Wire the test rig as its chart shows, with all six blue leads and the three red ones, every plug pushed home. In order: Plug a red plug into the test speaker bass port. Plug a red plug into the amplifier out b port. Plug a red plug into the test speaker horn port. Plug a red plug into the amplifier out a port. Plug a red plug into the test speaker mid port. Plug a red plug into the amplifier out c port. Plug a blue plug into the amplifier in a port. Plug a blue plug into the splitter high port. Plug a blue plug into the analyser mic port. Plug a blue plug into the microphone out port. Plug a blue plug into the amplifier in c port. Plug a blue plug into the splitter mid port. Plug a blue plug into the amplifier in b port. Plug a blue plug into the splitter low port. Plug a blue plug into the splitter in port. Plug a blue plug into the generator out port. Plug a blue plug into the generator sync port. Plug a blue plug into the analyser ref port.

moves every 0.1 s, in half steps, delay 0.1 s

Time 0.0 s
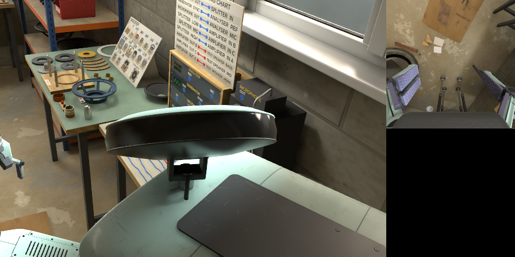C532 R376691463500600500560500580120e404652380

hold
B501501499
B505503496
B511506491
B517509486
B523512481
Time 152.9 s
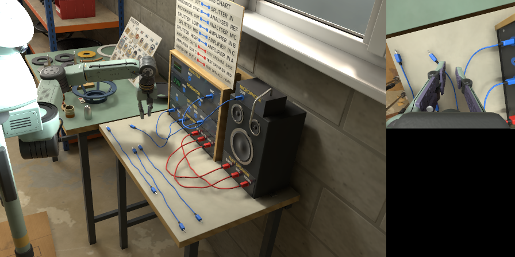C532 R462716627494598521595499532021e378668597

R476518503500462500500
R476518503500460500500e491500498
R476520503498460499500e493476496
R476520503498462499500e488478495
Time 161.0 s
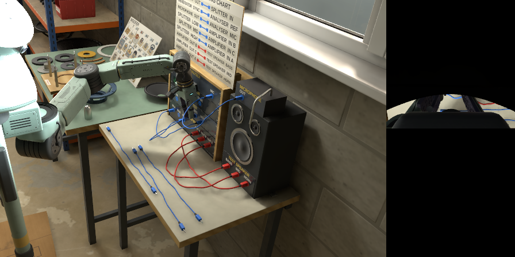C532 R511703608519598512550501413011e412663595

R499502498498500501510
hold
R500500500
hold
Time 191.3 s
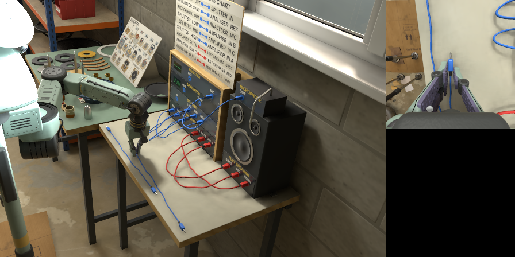C532 R458732579491598519590500544011e378669597

R499480504500502500500
R496460514500504500500e490474494
R485448542498510501500
R472452570499518502500
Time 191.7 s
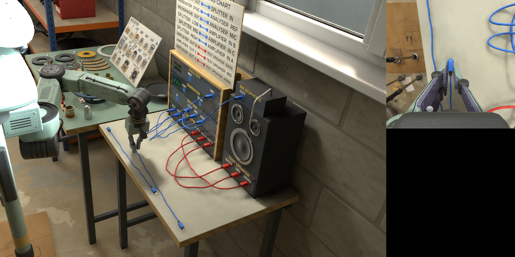C532 R457727581491598520591500542011e377667597

R465452589500522500500
R464452593500524500500e441488482
R463452596500524500500e446484480
R463452596502524501500
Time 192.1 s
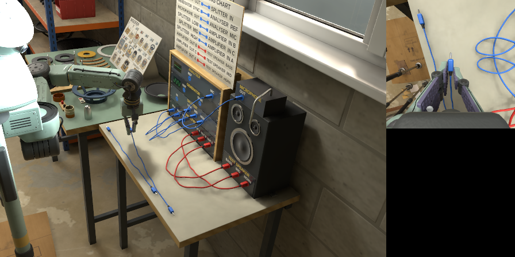C532 R450717599494598520596501527011e365664594

R463452596502524501500
R463452596502524501500
R465454589500522500500e476490488
R473458580502522499500e485490492
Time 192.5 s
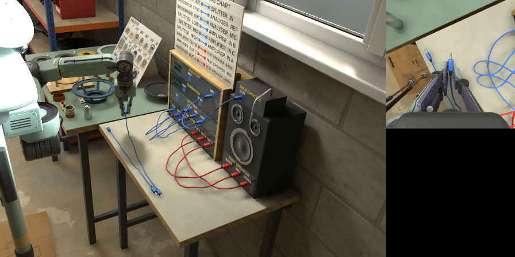C532 R442707619497598521600501510011e357663591

R493468564502526499500e502492499
R519480546502534499500
R542490530501538502500
R553494518501538502500
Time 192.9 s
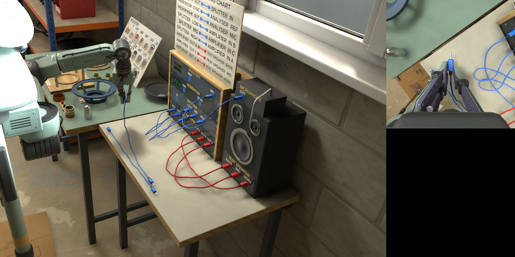C532 R442701632502598521599501488011e357661590

R560496512502538499500
R561498510501540498500e541502513
R559498510500540500500
R560498512500540500500
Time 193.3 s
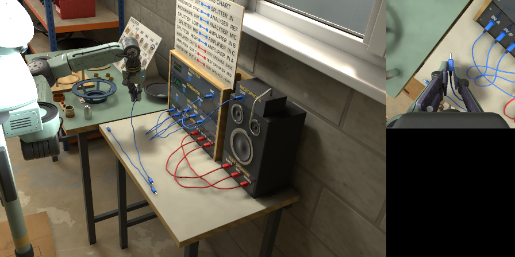C532 R454700634507598519592501461011e366662594

R560498512500538500500
R558498513500538500500
R560498512500540500500
R560498512501540498500e545502506
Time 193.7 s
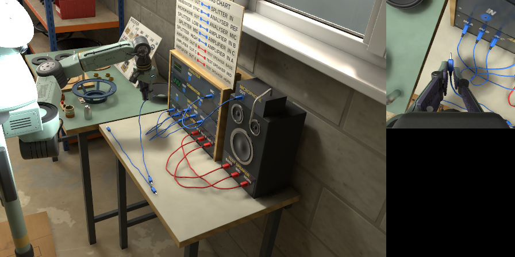C532 R467700637511598516577501437011e377663596

R557498511501538498500e545500504
R557496511502538499500e551498502
R551502511500532500500
R545508512500524500500
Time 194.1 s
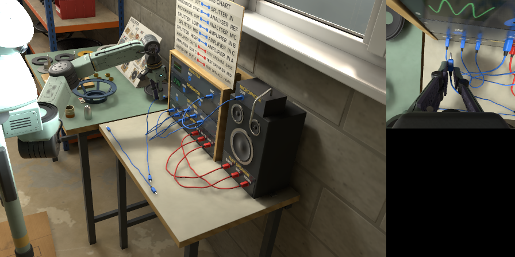C532 R479699639516598512557501418011e388663597

R535516513500514500500
R524520512
R513514509
hold
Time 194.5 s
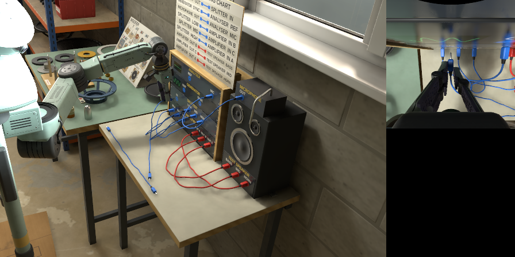C532 R485703642517598510550501413011e396665598

hold
hold
hold
R507500502
R514500506499498498500
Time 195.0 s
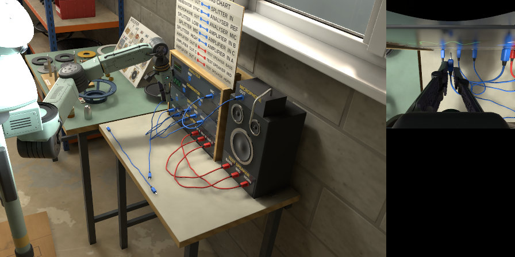C532 R486703642517598510550501413011e397666598

R517502510501498498500
R518502512
R520502511501500498500
R524502512
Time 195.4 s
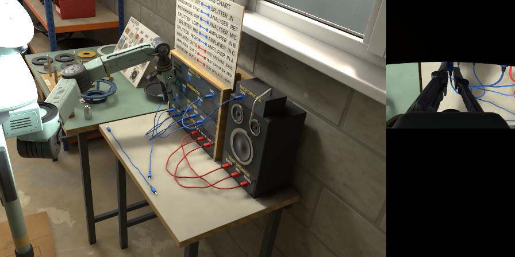C532 R488703644517598511551500414011e400666598

R519502509
R515504508
R510502506
R509502504
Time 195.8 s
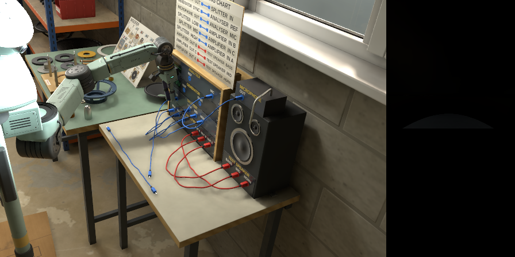C532 R490703645517598510551500414011e403666597

R504500501
R499500498502500499500e492492500
R497500497
R498500499500502500500
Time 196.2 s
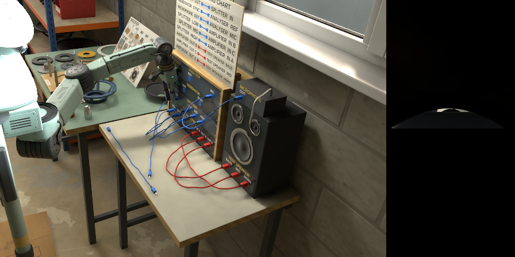C532 R490703645518598511551501414011e402665597

hold
hold
R499500498498500501510
hold
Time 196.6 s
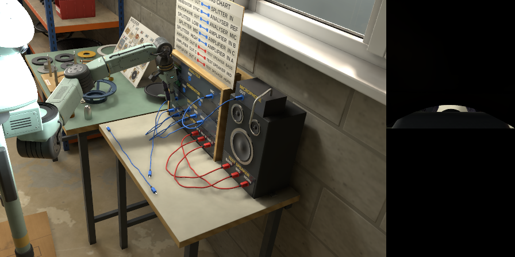C532 R490703645518598511550501414011e402665597

hold
hold
R498496499
R487484491
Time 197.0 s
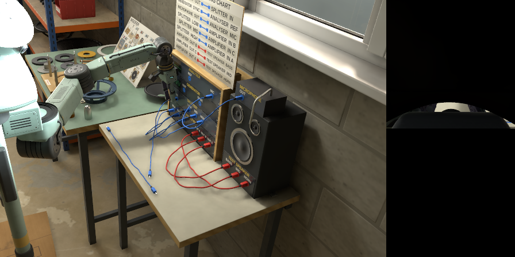C532 R490703645518598510550500414021e402665597

R474472482500502500500
R467474470500508500500
R467484457500516500500
R477500448500526500500e455504502
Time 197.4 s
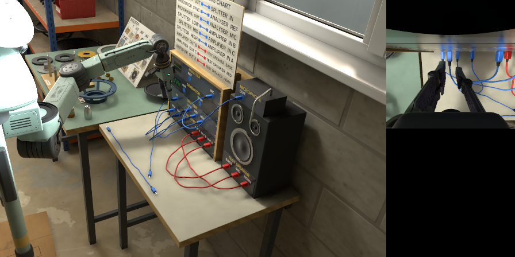C532 R486699641518598510548500412021e396664597

R488512443500536500500e468508503
R494518441498538501500
R496518441498538501500
R495516439498540501500
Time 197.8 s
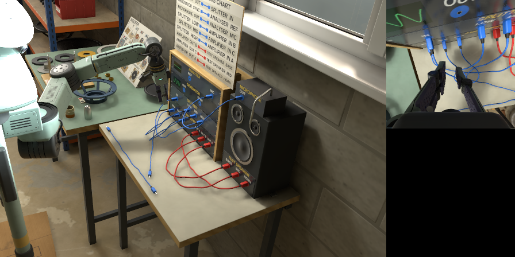C532 R483700630520598507527501404021e388666598

R495516439500540500500
R495516439500538500500e484514501
R493516440498538501500e485510500
R493514440498540501500
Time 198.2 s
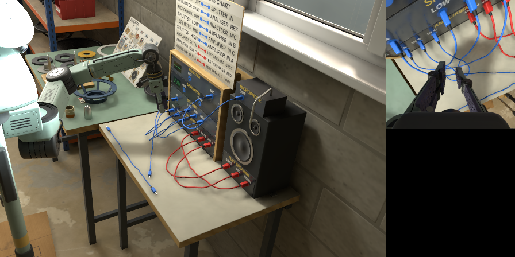C532 R482703617521598501500501400021e384670598

R494514441498540501500
R496516441500538500500
R496516441500538500500
R493516440498538501500
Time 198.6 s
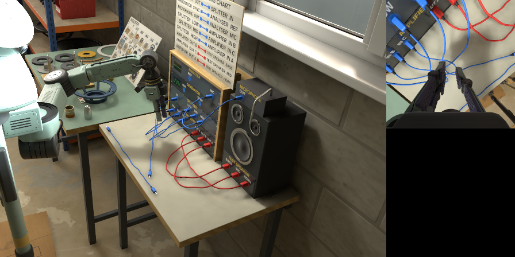C532 R480707605521598495471501404021e382673598

R493516440498538501500e498514501
R494516441500538500500e501510502
R494516441500538500500e504512501
R495518439498540501500e509518504
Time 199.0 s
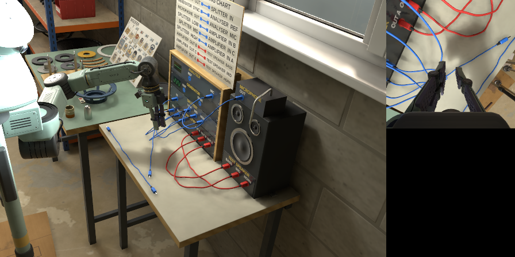C532 R479710592518598490447501415021e381676598

R495518439498540501500e511516501
R493518440498540501500
R494518443498538501500
R494520441498538501500
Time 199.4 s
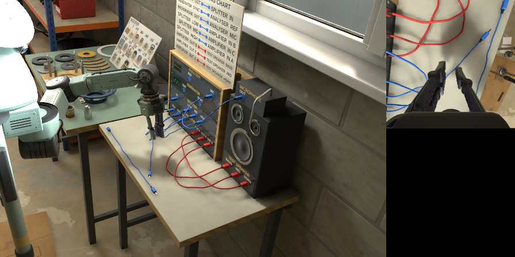C532 R478713580515598485425501434021e383680599

R494522441500538500500
R494522441500538500500
R495522445500538500500e518510499
R495524445498538501500e523508500
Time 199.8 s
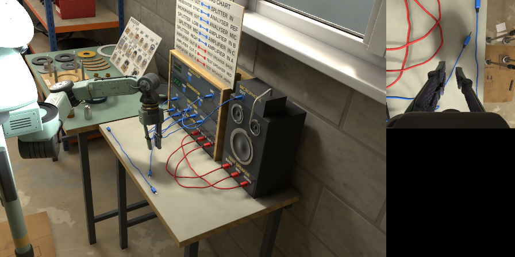C532 R477718567510598481410501457021e386684599

R494524443498538501500
R494522450500534500500
R495516460500528500500
R496514470498522501500
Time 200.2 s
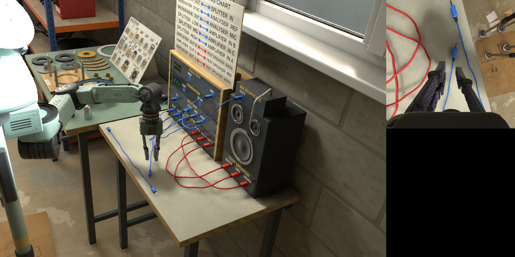C532 R476723556504598479401501483021e391687599

R498510478498516501500
R499506490
hold
R500500500
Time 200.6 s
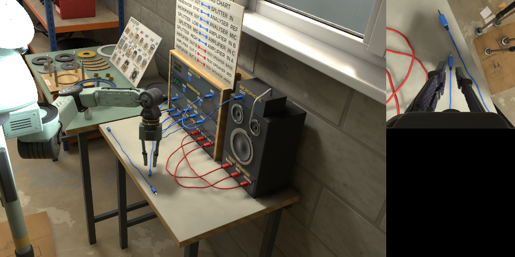C532 R475725551501598478400500495021e394688599

hold
R500502500
R502512499
R501522498498500501500
R501526498
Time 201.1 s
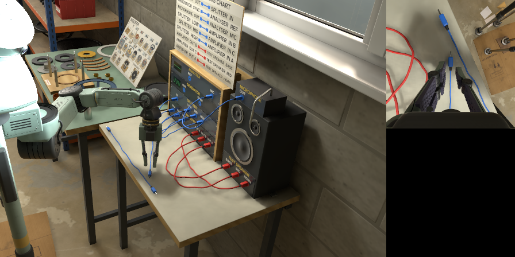C532 R475726551501598478400500494021e393689598

R499524498498500501500
R500522500e496504499
R500518500e496502499
R500512500
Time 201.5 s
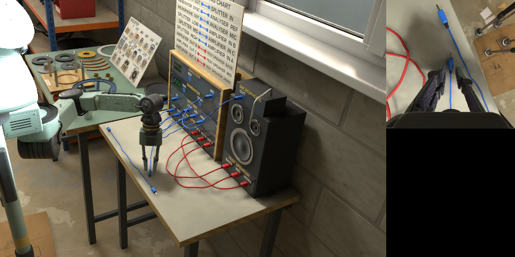C532 R475731551501597477400500494021e393692598

hold
hold
R500500500500500500479
hold
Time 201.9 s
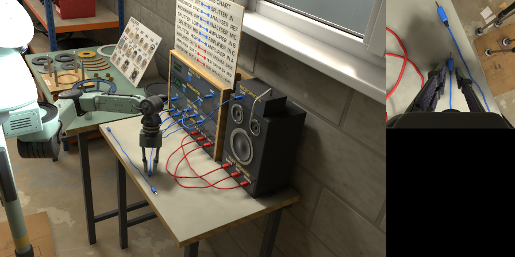C532 R475733551501597477400500495021e393692598

hold
hold
hold
hold
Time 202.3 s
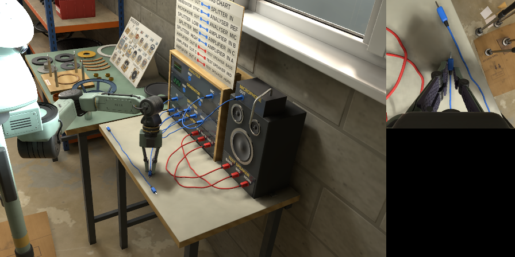C532 R475733551501597477400500495012e393692598

hold
hold
hold
hold
R501480504500498500500
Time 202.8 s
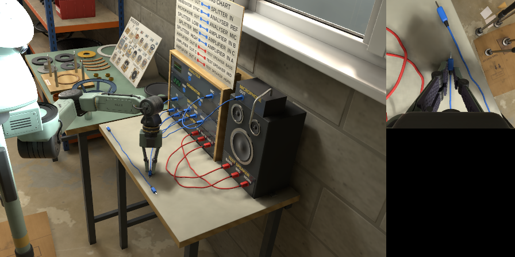C532 R475733551501597477400500495011e393692598

R502460508500494500500
R504458522500482500500
R506468536500472500500
R509472545500464500500
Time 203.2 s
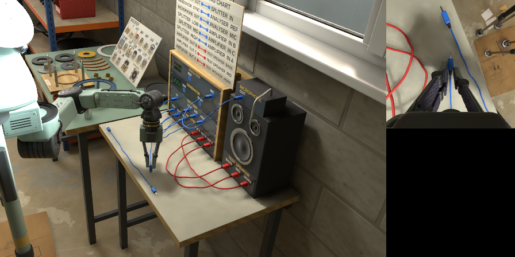C532 R476726553503597477401500489011e392689598

R510472549500462500500e480478502
R508472550500462500500e484474501
R508472550500462500500
R508472550500460500500
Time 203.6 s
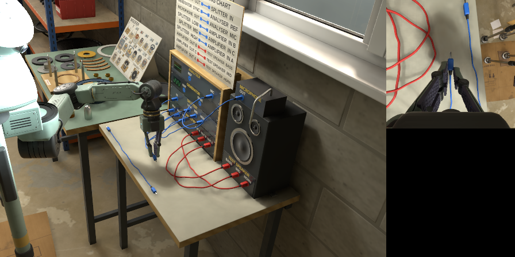C532 R478721563508597478407500463011e388685599

R510472549502462501500
R510472549502462501500
R510472549502462499500
R508472550500462500500e487472499
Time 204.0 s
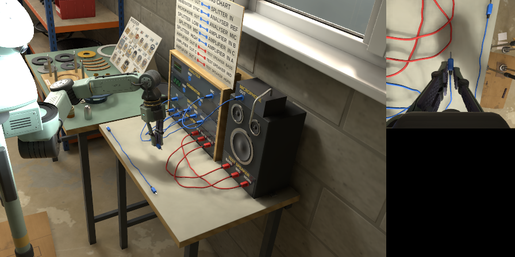C532 R479715573513597482421499439011e386682599

R508472550500462500500
R509472547500462500500
R510472549502460499500
R510472549502462499500
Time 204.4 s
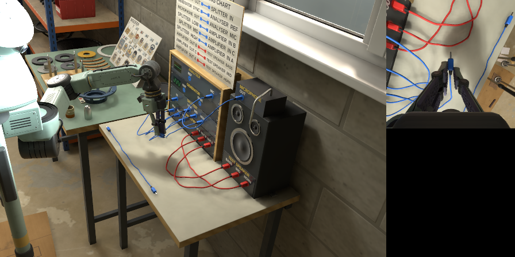C532 R481709584518597486441499419011e384677599

R508472550500462500500
R508472550500462500500e499474498
R510474549502462501500e501470498
R510472549502460501500e503468497
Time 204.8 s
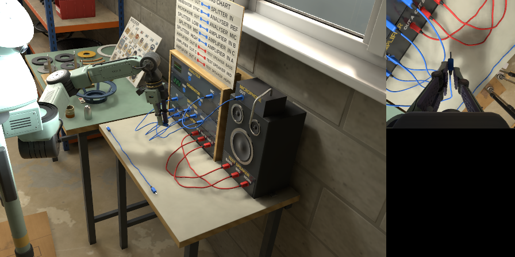C532 R483703594521597491465499406011e384672598

R508472550500462500500
R508472550500462500500
R508472550500462500500
R510470549502462499500
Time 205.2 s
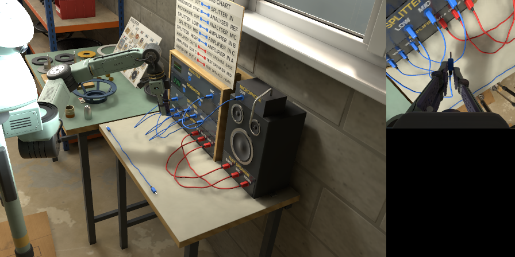C532 R485697604522598497493499400011e386666598

R508470550502462499500
R507472548502462501500e515468494
R507474548501462502500e517470493
R509472547500462500500e523470493
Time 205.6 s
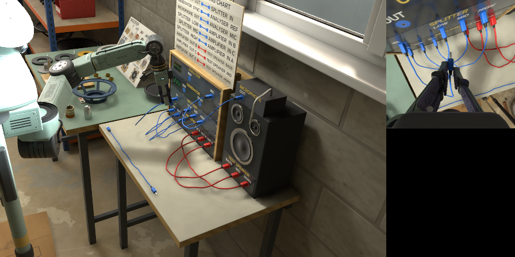C532 R486691615521598504521500402011e389661597

R509474547500462500500
R512480542502470499500
R519486536502478499500
R523494531502486499500
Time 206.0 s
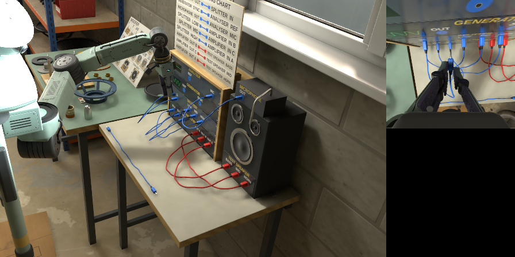C532 R488686624519598509545499411011e395656596

R524500520
R517502510
R507502502
hold
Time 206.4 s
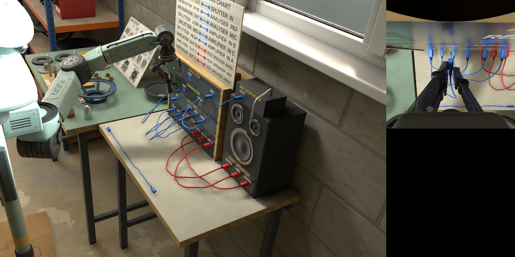C532 R493685629518598510550500414011e401655595

hold
hold
hold
R505498505
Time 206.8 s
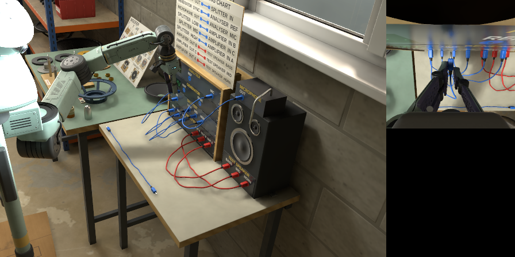C532 R493685629519598511550500414011e401655595

R513498509500498500500
R517500510
R520500511
R522502512503500497500
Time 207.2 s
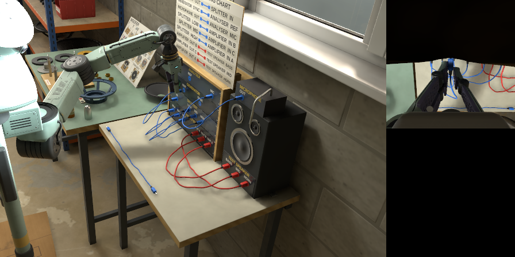C532 R495685630518598510551500414011e404655595

R525504514503500495500
R519504509503500495500
R515506508
R512504505
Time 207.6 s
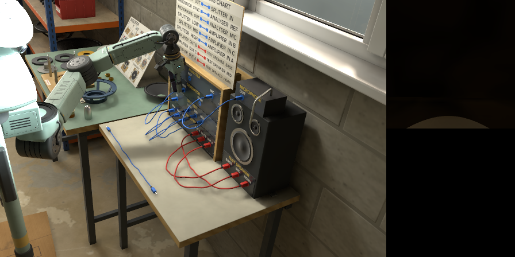C532 R498685632519598511551500414011e407656594

R510502506
R505502503501500498500e496490499
R499500498500500500500e496492499
hold
R499500498
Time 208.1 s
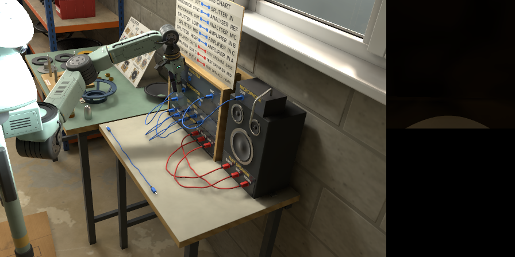C532 R498685632519598511551500414011e406654594

hold
hold
R499500498498500501510
hold
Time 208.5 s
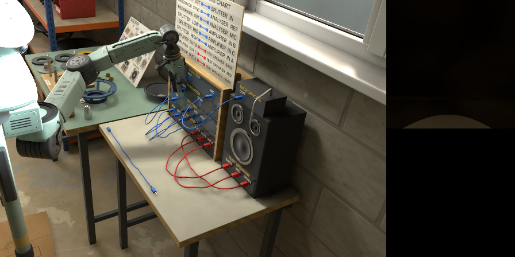C532 R498685632519598511551500414011e406655594

hold
hold
R493494498
R481480491
